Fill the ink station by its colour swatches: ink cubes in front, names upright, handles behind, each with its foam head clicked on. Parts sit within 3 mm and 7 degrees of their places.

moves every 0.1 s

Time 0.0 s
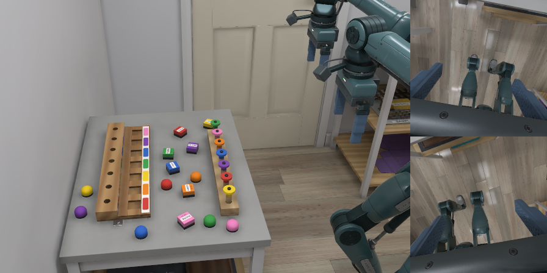C533 R580636542500600501495499600110e612592609 L579631456500600500496500600110e613589390

hold
B502500504
B508499513
B517498525
B526497538
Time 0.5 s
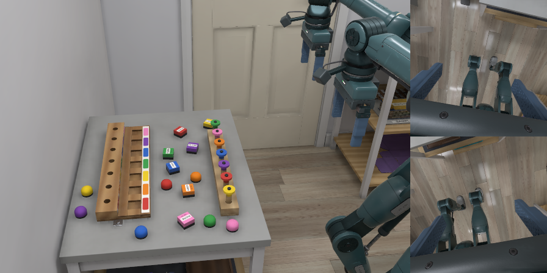C533 R573636537500600500490499599110e604592607 L577631451500600500490500600110e614589388

B533497549
B539497559
B543497566
B546496571
B549496575
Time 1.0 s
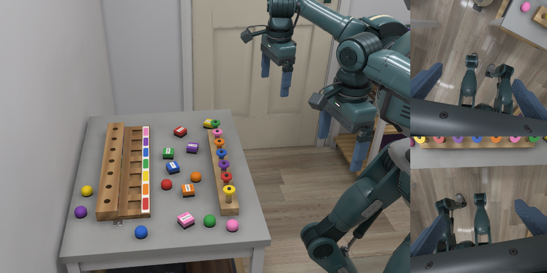C533 R547636514500600500469499595110e559592587 L569631431500600500469500595110e619589376

B549497574
B547497572
B545497569
B542497564
B536497555
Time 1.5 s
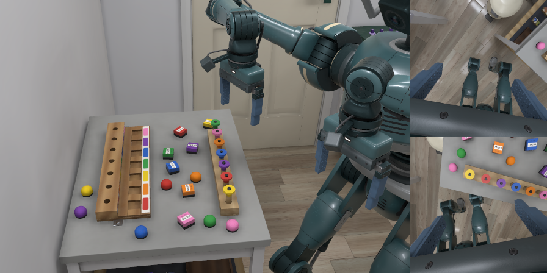C533 R519636474500600501443499582110e514592552 L564632401500600500443500582110e628589364

B529497545
B521498533
B514499522
B506499509
hold
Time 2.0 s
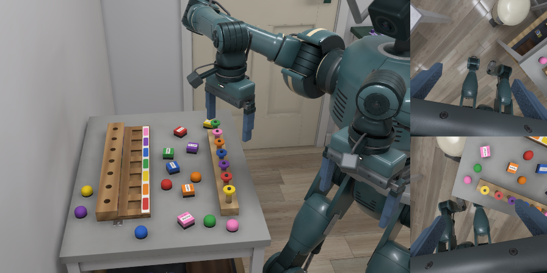C533 R514636461500600501435499576110e498592533 L565632392500600501436500577110e633589360

hold
hold
hold
hold
hold
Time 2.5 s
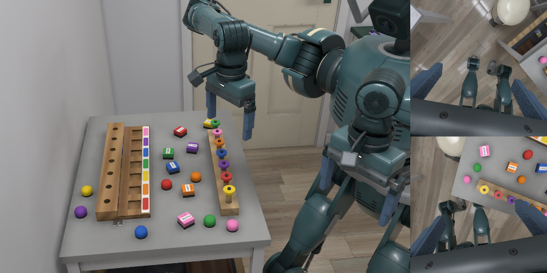C533 R514636461499600500435499576110e498592534 L565631392500600500436500577110e632589360

R498496506500502500460
R496493514500505500460
R491496530500511500460
R486503544500516500460
R482510553500519500466
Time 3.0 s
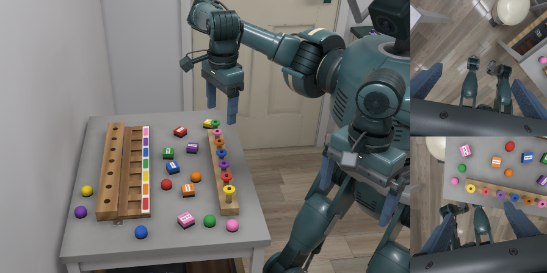C533 R509635477499600500451500587073e500597547 L565631392500600500436500577110e632589360

R481514556500521500500
R481517556500521500500
R482520556500521500500
R482521555501520500500
R482523555501520500500
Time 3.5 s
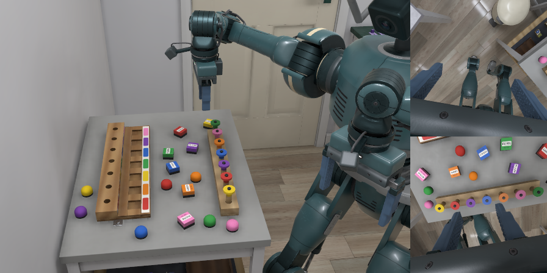C533 R499645508500600500489500599053e515615574 L565631392500600500436500577110e632589360

R482525554500520500500e539531532
R482527554500520500500e540530528
R482529553500520500500e539520522
R482531552501520499500e539505521
R482532550501519500500e535497517
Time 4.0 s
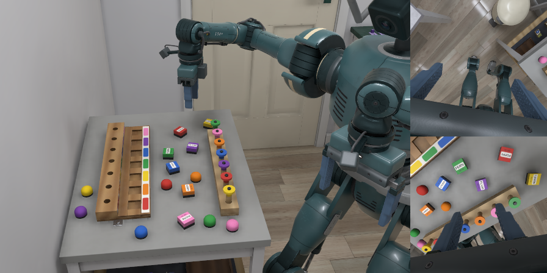C533 R489661537501600500527500596053e537627589 L565631392500600500436500577110e632589360

R483534548500518501500
R483539546500517501500
R485543541500515500500
R488547533500512500500e511502503
R491546523500509501500e506505501
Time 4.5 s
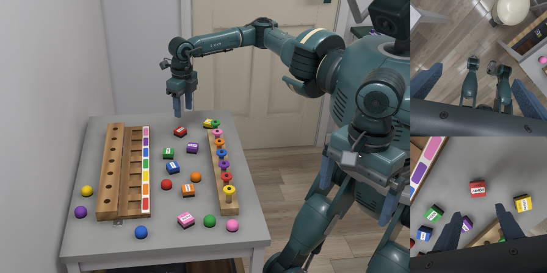C533 R482682558501600500551500586053e549627594 L565631392500600500436500577110e632589360

R494535512500505501500e501503500
R497523504e497501499
R499511500
hold
hold
R500500500
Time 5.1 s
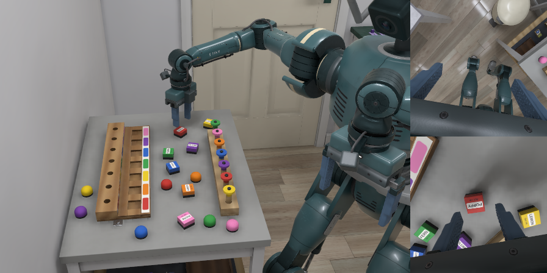C533 R481693562500600500555501584053e549628594 L565631392500600500436500577110e632589360

R500501500500501500500
R498503499500503500500
R495506497500504500500
R495515497500503500500
R497522499500502500491
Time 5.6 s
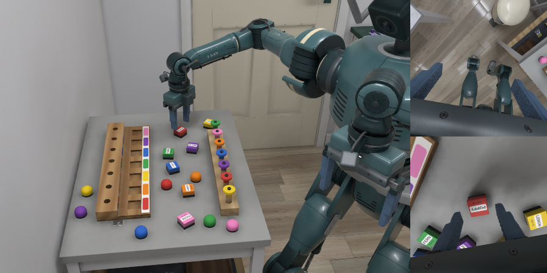C533 R480696561500600500559500581053e547627593 L565631392500600500436500577110e632589360

R499519500
R500512500
R500506499
hold
hold
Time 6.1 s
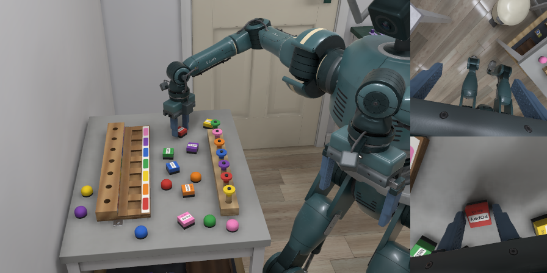C533 R479703561500600500559500581044e545627592 L565631392500600500436500577110e632589360

R500500500500500500484
hold
hold
hold
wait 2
R499492500500501500500e501502500
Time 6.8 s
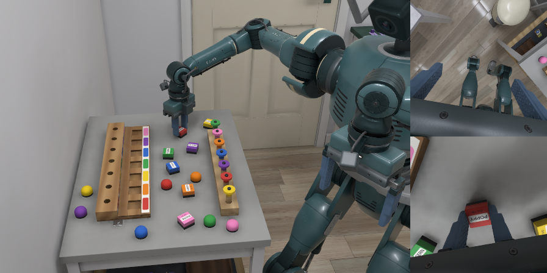C533 R479703561500600500559500581032e545627592 L565631392500600500436500577110e632589360

R498485497500503500500e501503500
R496480484500512499500e492501497
R492478471500522499500e483498494
R488480461501529499500e474496490
R487485455500534499500
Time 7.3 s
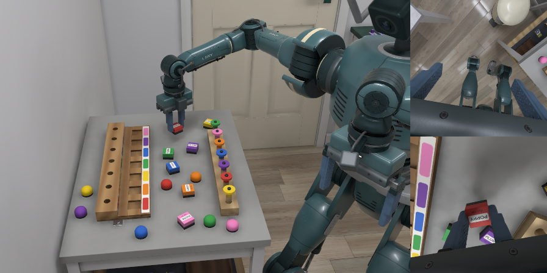C533 R476693549500600500581500559032e538626590 L565631392500600500436500577110e632589360

R487489453500536499500
R487492453500536499500
R486494453500537500500
R486495454500537500500
R486496453500536500500
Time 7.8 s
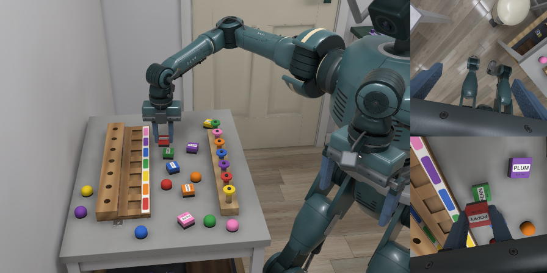C533 R469689526500600500600500501032e519620578 L565631392500600500436500577110e632589360

R485497453500537500500
R485498453500537500500e470487463
R486499453500537500500e472488462
R486500453500537500500e475490460
R487503453500536499500e477491456
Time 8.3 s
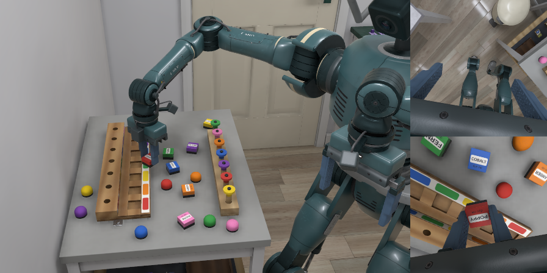C533 R460688497500600501573500431032e502614557 L565631392500600500436500577110e632588360

R486504453500536500500e480495455
R485505454500536500500e483499454
R487510458500533500500
R489513464500529500500
R493514477499518501500
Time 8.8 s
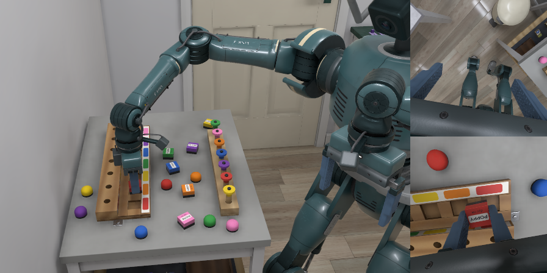C533 R454692475501600501523501403032e493614532 L565631392500600500436500577110e632589360

R497513490499508501500
R499508498
hold
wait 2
R500500500
R500501498
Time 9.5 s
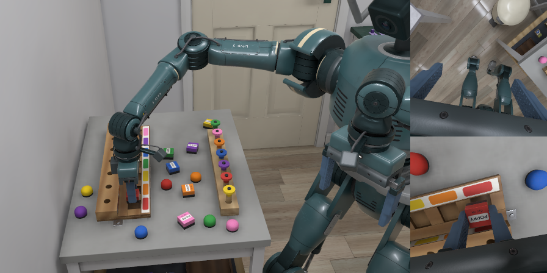C533 R452696471500600500511500401032e493615529 L565631392500600500436500577110e632589360

R501502495
R501504495500499500500
R500507498
R500509500
R500510500
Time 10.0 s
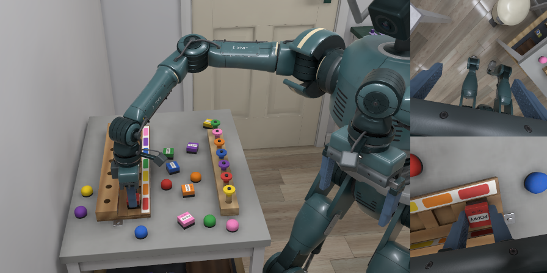C533 R453699469500600500512500401032e493617527 L565631392500600500436500577110e632589360

R500508500
hold
hold
hold
R499500500500500500511
hold
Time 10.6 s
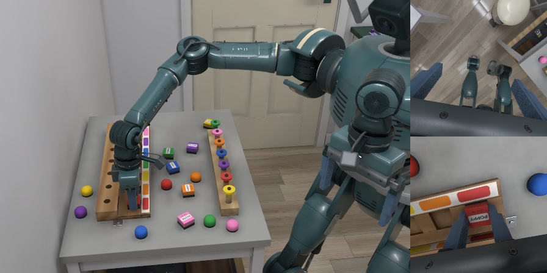C533 R453701469500600500512500401034e492618527 L565631392500600500436500577110e632589360

R500500500
hold
hold
hold
R500493500500500500510
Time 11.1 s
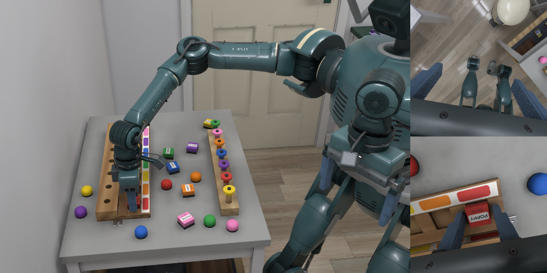C533 R453701469500600500512500401043e492618527 L565631392500600500436500577110e632589360

R501486501
R509481504
R518481508
R532484514501499500500
R544488520
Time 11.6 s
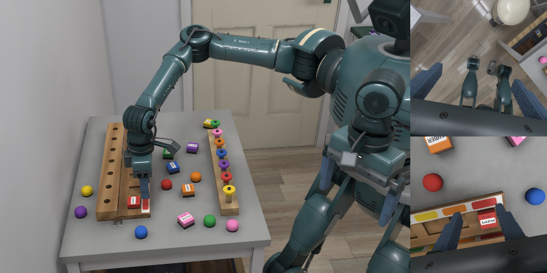C533 R463692474499600500513500401053e494613536 L565631392500600500436500577110e632589360

R550493522500499499500e512492539
R551498523500499499500
R546503520
R537507516501499500500
R523510510
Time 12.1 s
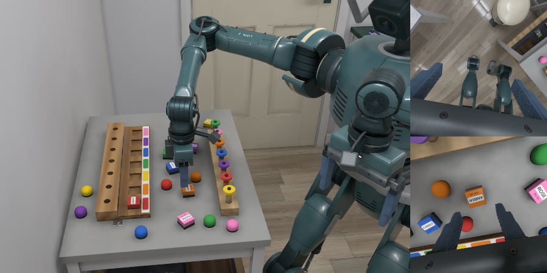C533 R487692484499600500514500401053e500612554 L565631392500600500436500577110e632589360

R510511505
R503508502500500499500
hold
hold
hold
R500503499500498500500
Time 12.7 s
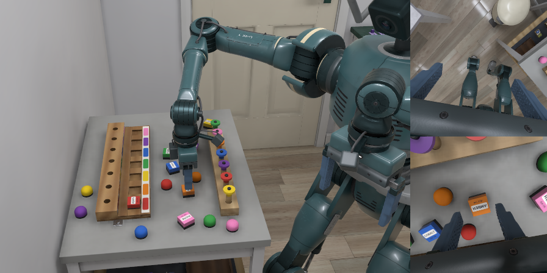C533 R488695485500600500514500401053e501614555 L565631392500600500436500577110e632589360

R500507498500496500500
R500514499500497500500
R500519500500498500491
R500516499
R500511500
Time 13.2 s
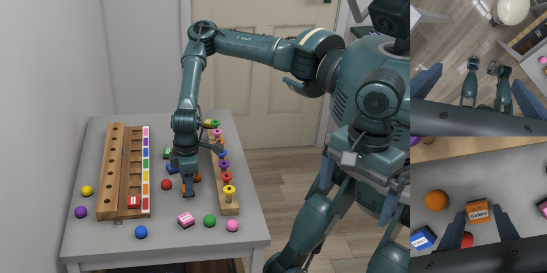C533 R489702484500600500519500402044e499615552 L565631392500600500436500577110e632589360

R500505500
hold
hold
R500500500500500500483
hold
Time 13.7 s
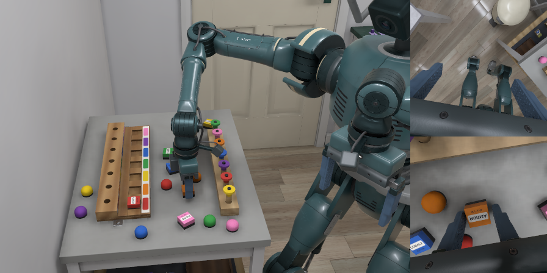C533 R489703484500600500519500402038e499616552 L565631392500600500436500577110e632589360

hold
hold
hold
hold
R499492500
R494483500
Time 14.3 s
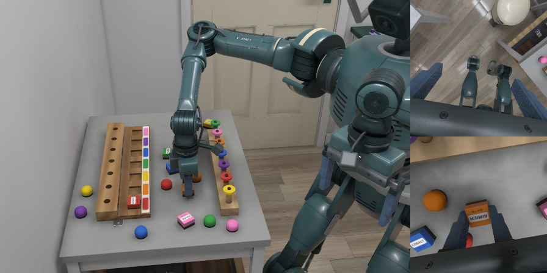C533 R488701484500600500519500402032e499616552 L565631392500600500436500577110e632589360

R478476500500501500500
R460475500500502500500e499489496
R447480499500503500500
R441487499500503500500
R442497499500503500500
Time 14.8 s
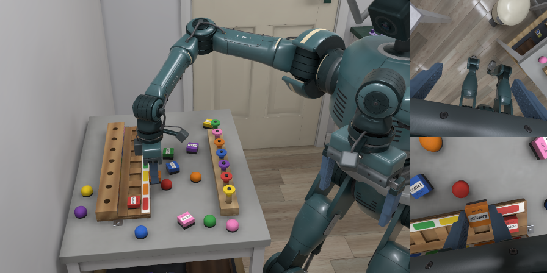C533 R463691484501600500515500401032e498612548 L565631392500600500436500577110e632589361

R449506499500503500500
R467513499
R486515500
R496510500
R499504500
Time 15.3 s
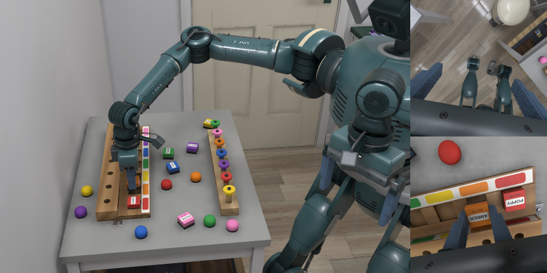C533 R451696484501600500513500401032e495615539 L565631392500600500436500577110e632589361

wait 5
R501500500
hold
hold
hold
R500502501
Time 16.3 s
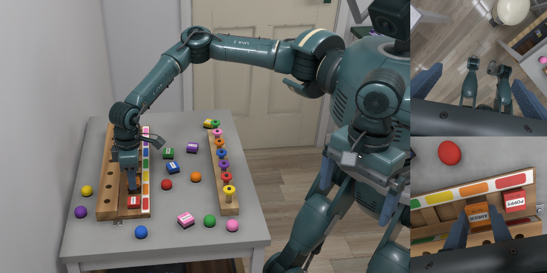C533 R451696484501600501513500401032e495615539 L565631392500600500436500577110e632589361

R501505501
R500508501
R500509500
R500508500
R500507500
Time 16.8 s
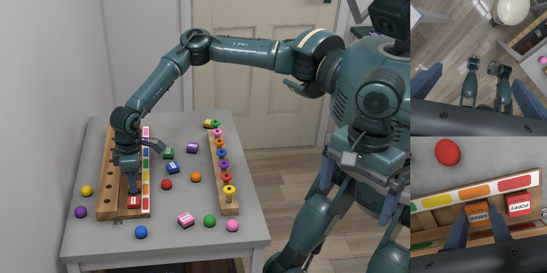C533 R451700484501600500513500401032e495616539 L565631392500600500436500577110e632589361

hold
hold
hold
R500500500500500501511
hold
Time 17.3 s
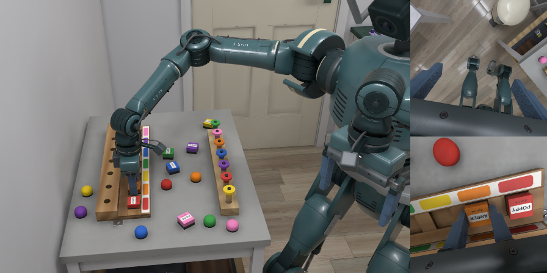C533 R451701484500600500513500401037e494617538 L565631392500600500436500577110e632589361

hold
hold
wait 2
R500492500500500500510
R501483502
R508477513500502500500
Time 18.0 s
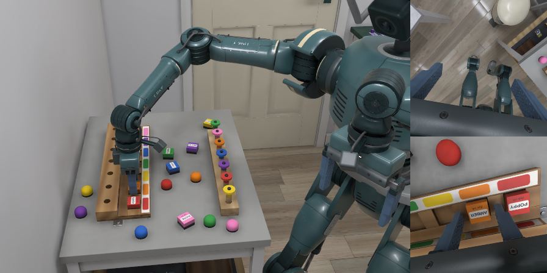C533 R451699484500600500513500401049e495615540 L565631392500600500436500577110e632589361

R515476526500505500500
R523480540500507499500
R530485550500509499500
R532490553500510500500
R533493554500510500500
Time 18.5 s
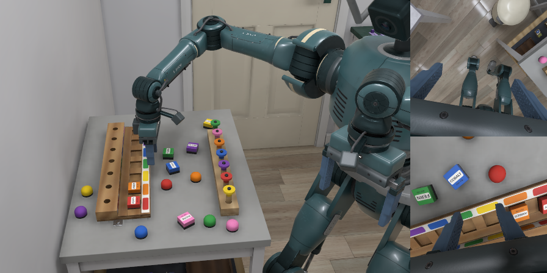C533 R464688507499600500499500400053e508616566 L565631392500600500436500577110e632589361

R533496555500510499500
R532498555500510499500
R533499556500510499500e556525538
R533500555501510499500e558526531
R533502555501510499500e559523524
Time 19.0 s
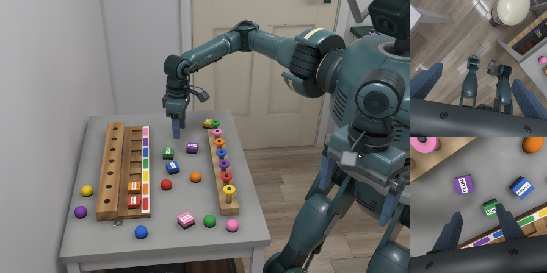C533 R480686534500600499481499402053e537628589 L565631392500600500436500577110e632589360

R533504555500510499500e560516518
R533505555500510499500e561513513
R532507554501509500500e558509507
R530512550501509500500e553505503
R525515542500508500500e543502500
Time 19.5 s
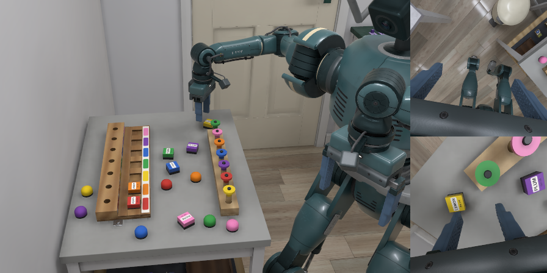C533 R500689566500600500462500408053e570635595 L565631392500600500436500577110e632589360

R516515528500505500500e526503498
R507514513500503500500e510496500
R502509504
hold
hold
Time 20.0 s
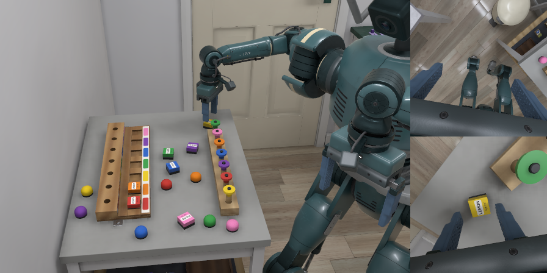C533 R505695574500600500457499410053e577634595 L565631392500600500436500577110e632589360

hold
hold
R499500500
R499500499
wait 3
R500503500
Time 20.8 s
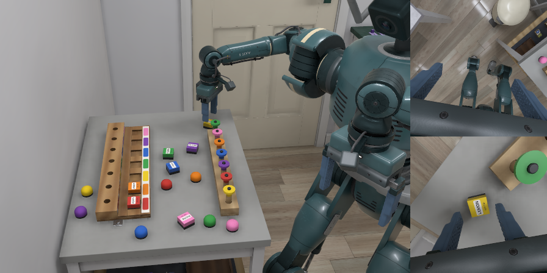C533 R504695574500600500457500410053e577634595 L565631392500600500436500577110e632589360

R500507499e498491502
R500513499e495485503
R500517500500500500491e493488502
R499514500e495495501
R500509500
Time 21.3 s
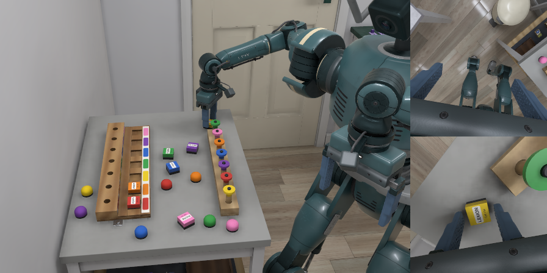C533 R504701573500600500457500410048e574630596 L565631392500600500436500577110e632589360

R500504500
hold
hold
R500500500500500500483
hold
